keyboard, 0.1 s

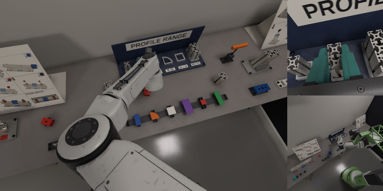R -12 579 424, -22 55 81, 97 0 26, 25. Base. Camera 653, 0 93 36, 100 0 0

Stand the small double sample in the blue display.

> r1 z13
